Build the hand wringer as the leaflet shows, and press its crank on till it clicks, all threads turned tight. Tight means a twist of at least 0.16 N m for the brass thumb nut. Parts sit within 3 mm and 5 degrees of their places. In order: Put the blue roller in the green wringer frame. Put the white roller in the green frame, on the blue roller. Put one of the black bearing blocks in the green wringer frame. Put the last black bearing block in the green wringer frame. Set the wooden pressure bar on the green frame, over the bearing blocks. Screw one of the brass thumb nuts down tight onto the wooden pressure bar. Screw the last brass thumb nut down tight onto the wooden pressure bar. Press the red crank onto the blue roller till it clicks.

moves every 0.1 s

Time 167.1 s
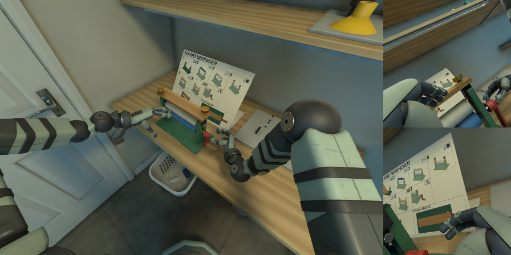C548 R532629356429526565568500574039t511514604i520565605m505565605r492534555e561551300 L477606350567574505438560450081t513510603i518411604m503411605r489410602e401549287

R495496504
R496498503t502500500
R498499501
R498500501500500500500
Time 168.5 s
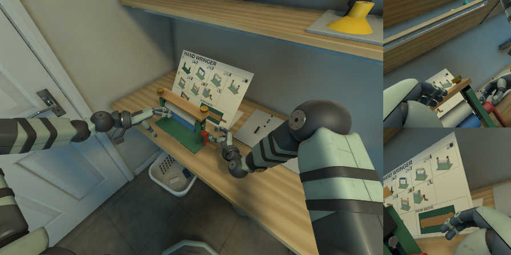C548 R529628360428526564567501574040t510512604i520565605m505565605r492534555e564551301 L477606351567574505438560450081t513510603i518411604m503411605r489410602e400550289

hold
Rt506505501
Rt507506501
hold
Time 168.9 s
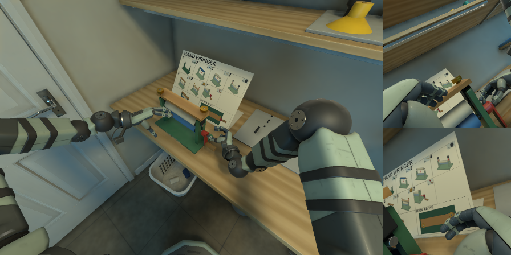C548 R529628360428527564567501575041t510511604i520565605m505565605r492534555e564551301 L477606351567574505438560450081t513510603i518411604m503411605r489410602e400550289

Rt508507501e522514501
Re535521501
Rt508507500e540527500
Rt508507500e538530498
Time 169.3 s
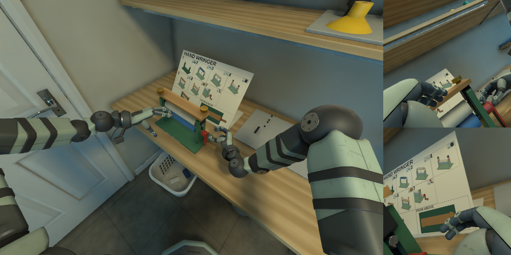C547 R529628360428527564566501575040t511513604i520565605m505565605r492534555e573556301 L477606351567574505438560450081t513510603i518411604m503411605r489410602e400550289

Re536532496
Rt508508500e533533495
Re529535493
Rt508506501i500501500m500502500e525536492
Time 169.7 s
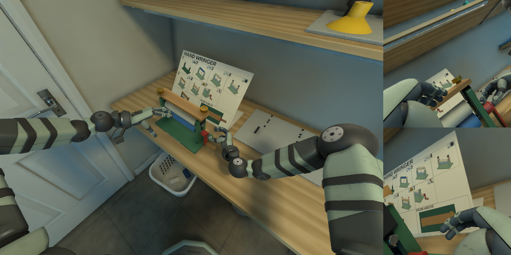C547 R529629360428527564566501575039t512513604i520565605m505565605r492534555e587567298 L477606351567574505438560450081t513510603i518411604m503411605r489410602e400550289

R497500501t508502501i500505500m500505500e517524493
R506499493t509497501i500508500m500508500e509508496
R520494484t508492500i500509500m500509500e512495494
R534486475t502490500e523489486
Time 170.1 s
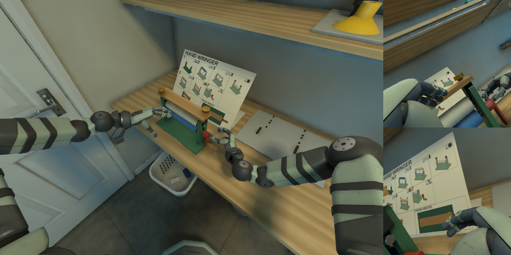C548 R534628355428527564567500574048t520511605i520572605m505572605r492534555e597571292 L478607350567574505438560449081t513510603i518411604m503411605r489410602e402549286

R543479473t495492499
R545475477t493495499
R539477483i500501500
R530481487
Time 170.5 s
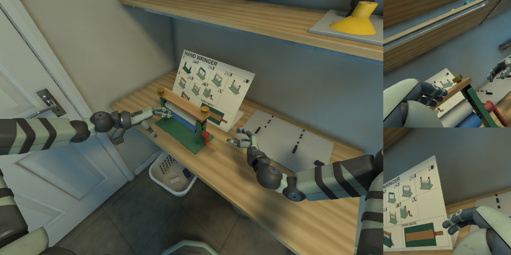C548 R550619347429526565568500574060t514503604i520575605m505575605r492534555e609563282 L477606350567574505438560450081t513510603i518411604m503411605r489410602e401549287

R517489492
Rt499500500
hold
R500500499
